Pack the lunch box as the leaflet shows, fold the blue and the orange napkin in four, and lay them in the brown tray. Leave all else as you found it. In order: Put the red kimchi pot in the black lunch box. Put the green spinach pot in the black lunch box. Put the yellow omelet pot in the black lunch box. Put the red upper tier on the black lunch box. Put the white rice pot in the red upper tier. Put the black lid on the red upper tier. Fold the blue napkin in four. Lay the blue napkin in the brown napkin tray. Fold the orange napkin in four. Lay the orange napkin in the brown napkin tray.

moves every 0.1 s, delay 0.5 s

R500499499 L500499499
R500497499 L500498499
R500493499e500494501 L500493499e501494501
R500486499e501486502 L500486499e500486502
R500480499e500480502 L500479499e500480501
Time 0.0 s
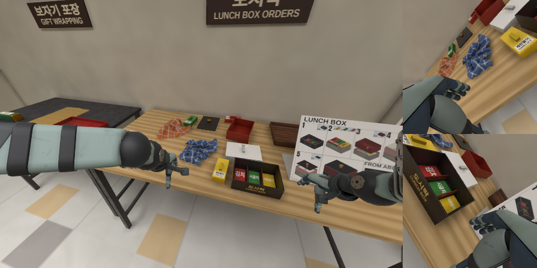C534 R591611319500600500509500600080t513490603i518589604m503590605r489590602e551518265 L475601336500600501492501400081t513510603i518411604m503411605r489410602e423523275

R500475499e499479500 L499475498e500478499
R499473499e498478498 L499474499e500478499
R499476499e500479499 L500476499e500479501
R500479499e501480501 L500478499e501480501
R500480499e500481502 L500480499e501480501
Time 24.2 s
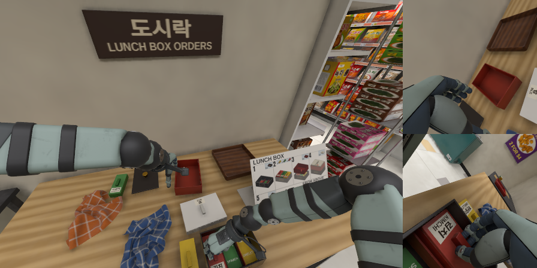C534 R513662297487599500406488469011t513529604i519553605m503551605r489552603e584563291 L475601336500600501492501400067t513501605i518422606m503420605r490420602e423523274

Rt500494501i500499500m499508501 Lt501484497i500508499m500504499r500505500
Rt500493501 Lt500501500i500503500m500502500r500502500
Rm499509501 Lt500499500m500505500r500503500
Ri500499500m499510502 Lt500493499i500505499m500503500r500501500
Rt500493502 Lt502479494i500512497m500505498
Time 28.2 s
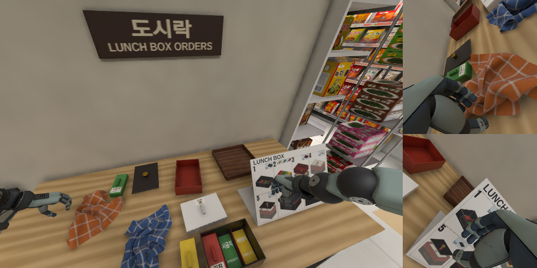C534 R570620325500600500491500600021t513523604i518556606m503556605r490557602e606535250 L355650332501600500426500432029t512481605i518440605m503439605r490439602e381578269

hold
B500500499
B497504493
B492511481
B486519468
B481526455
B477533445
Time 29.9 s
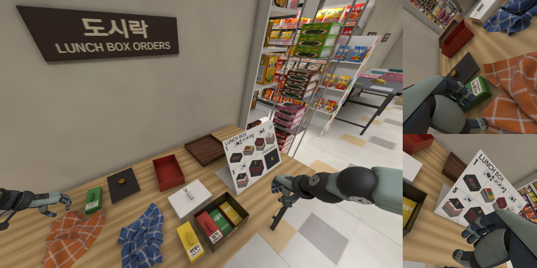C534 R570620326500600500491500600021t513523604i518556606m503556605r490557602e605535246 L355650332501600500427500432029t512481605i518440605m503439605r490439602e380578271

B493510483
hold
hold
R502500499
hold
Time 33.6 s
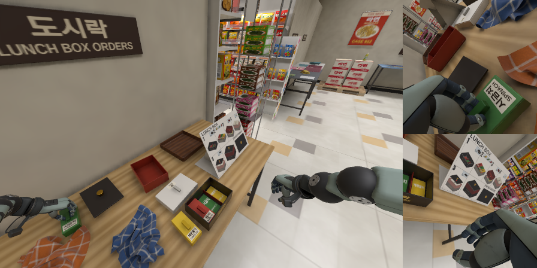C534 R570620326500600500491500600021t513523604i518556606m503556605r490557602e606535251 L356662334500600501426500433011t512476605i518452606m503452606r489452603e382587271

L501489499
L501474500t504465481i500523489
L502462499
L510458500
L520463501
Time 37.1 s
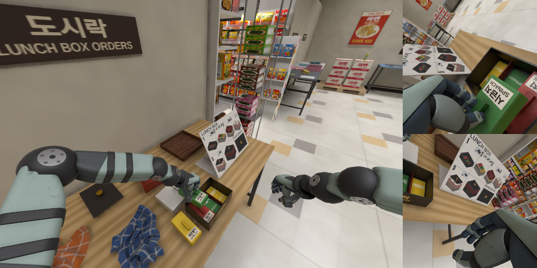C534 R570620325500600500491500600021t513523604i518556606m503556605r490557602e605535250 L499642349500600500434500425007t513473604i518452606m503453605r490454602e431557303

hold
hold
hold
hold
L498499499
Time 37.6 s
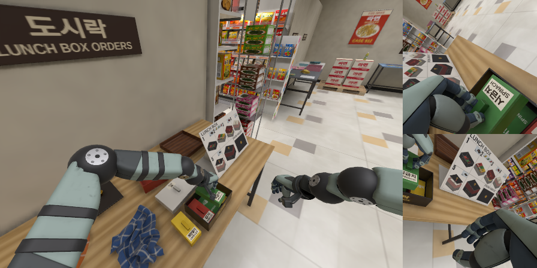C534 R570620325500600500491500600021t513523604i518556606m503556605r490557602e605535250 L513644350500600500435500424008t513473604i518452606m503453605r490453602e442560306

L497499499
hold
hold
hold
L499500499501501500500
L499502499502502500500
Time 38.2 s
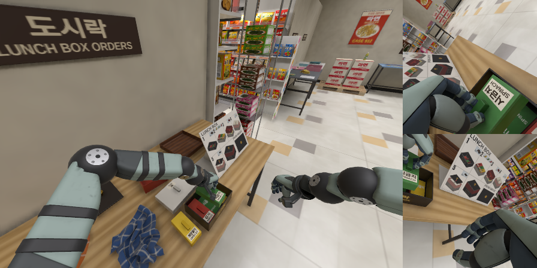C534 R570620325500600500491500600021t513523604i518556606m503556605r490557602e605535250 L513644350500600500435500424008t513473604i518452606m503453605r490453602e441560306

L498504499503502499500
L498505499503503499500
L498508498502503500500
L499510498502502500500
L499514499
L499517499
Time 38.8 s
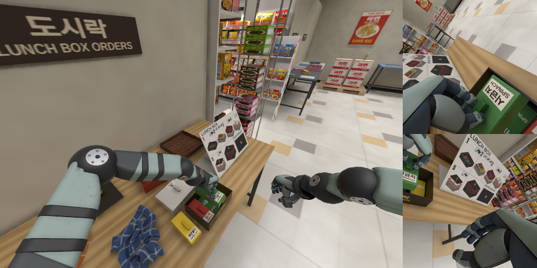C534 R570620325500600500491500600021t513523604i518556606m503556605r490557602e605535250 L513645350500600503434502425008t513473604i518452606m503453605r490453602e441561306

L499519499
L499520499
L499517499
L499513499
L499508499
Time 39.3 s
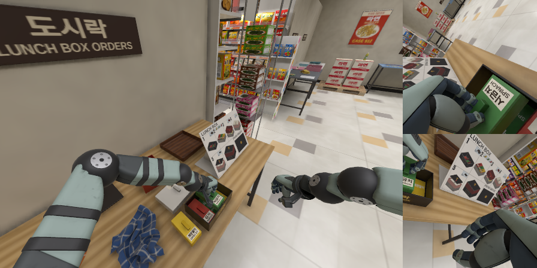C534 R570620325500600500491500600021t513523604i518556606m503556605r490557602e605535250 L512652350500600505431504427008t513473604i518452606m503453605r490453602e441565307

L499505498
L499502499
hold
hold
Li498524487m501512493
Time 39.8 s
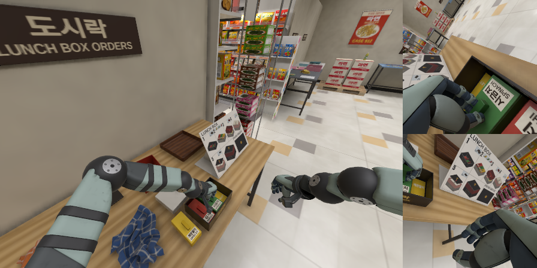C534 R570620325500600500491500600021t513523604i518556606m503556605r490557602e605535250 L512661350500600505431504427008t512473604i518452606m503453605r490453602e443571308

Lt500473488i499518491m501510495r500503499
Lt499490497i500506498m501503499r500501500
Lt500501500i500499500m501500500r500499500
Lm500499500
Li500499500r500499500
Lt500501500i500499500m500499500r500499500
Lt500503500i500497500m500497500r500497500
Lt500506499i500493499m500493499r500492500
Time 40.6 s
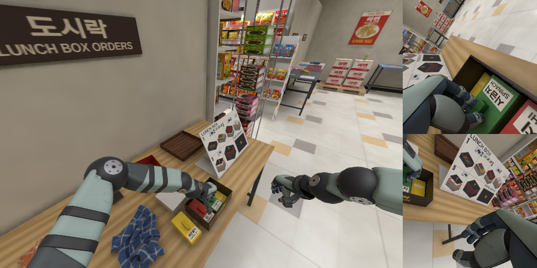C534 R570620326500600500491500600021t513523604i518556606m503556605r490557602e605535250 L512661351501600505431504427009t512474604i517452606m503452606r489452603e443571309

Lt500506500
Li500496500
L498500498t501505501m501498500
L498492498
L497482497e494491498
L494475492t500499501
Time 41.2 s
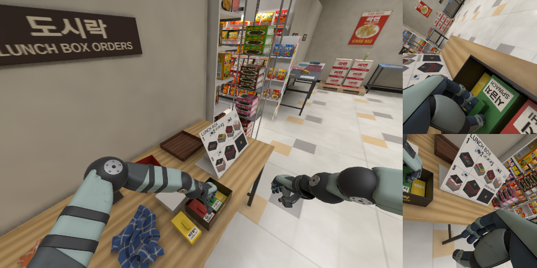C534 R570620325500600500491500600021t513523604i518556606m503556605r490557602e605535250 L512661351501600505431504427018t512477604i518446605m503447605r489446603e443571308

L487475486499499500500t500497500
L479482477t500496500
L473491469498500500500
L469497465498500500500
L468498465498499500500
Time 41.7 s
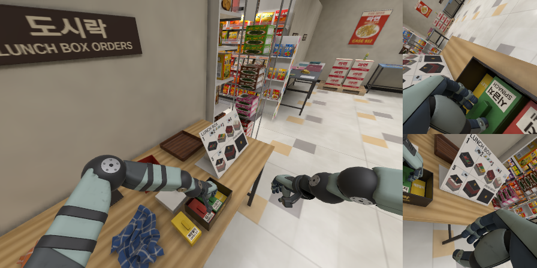C534 R570620325500600500491500600021t513523604i518556606m503556605r490557602e605535250 L512656350501600505431504427025t513482604i518443606m504444605r489443603e440567307

R499499499 L468499465498499500500e467497488
L470499466e468499487
L476499472499500500500e474499488
L483499479498500500500e483500491
L491500489
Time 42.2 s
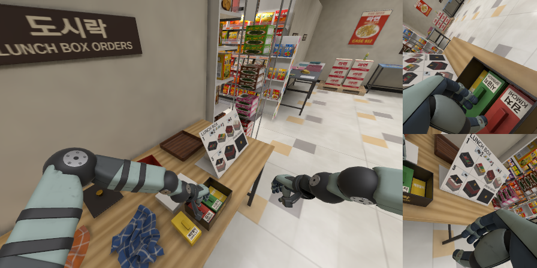C534 R570620325500600500491500600021t513523604i518556606m503556605r490557602e605535250 L499650336501600503432503427022t513478605i518443606m504444605r489443603e425559302

L497500496
hold
hold
L499506500t500502500i500498500m500498500r500498499
L499512501t500504500i500496500m500496500r500496499
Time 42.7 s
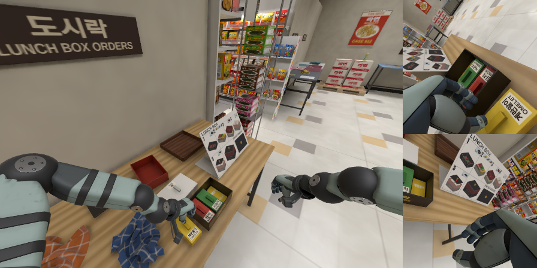C534 R570620326500600500491500600021t513523604i518556606m503556605r490557602e606535250 L486650322501600500433501426022t513478605i518443606m504444605r489443603e413559297

L499518501501500501500r500496500
L499520501
L499518500500501500500
L500515499t500501500
L499511499
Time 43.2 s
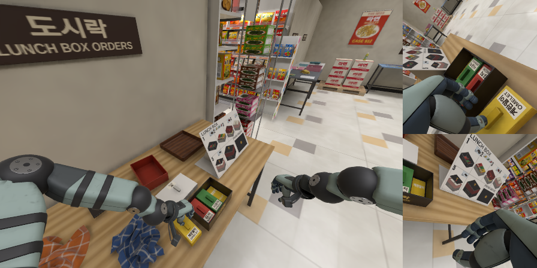C534 R570620326500600500491500600021t513523604i518556606m503556605r490557602e605535250 L486652322501600500433500426023t513478605i518443606m504443605r489442602e413561298

L499508499
hold
hold
Lt500498500i500502500m500501500r500502500
Lt500495500i500505500m500504500r500506500
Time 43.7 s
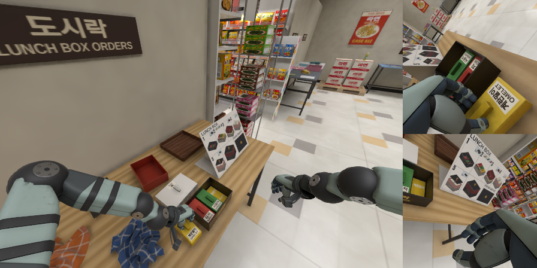C534 R570620325500600500491500600021t513523604i518556606m503556605r490557602e606535250 L486661322500600500432500427029t513482605i518440606m504440605r489439602e414567300

Li500506500
Lt500495500i500506500m500504500r500506500
Lt500495500i500506500m500504500r500506500
Li500506500m500504500r500506500
Lt500501500i500507500m500504501r500506500
L499502498i500507499m500504500r500506500
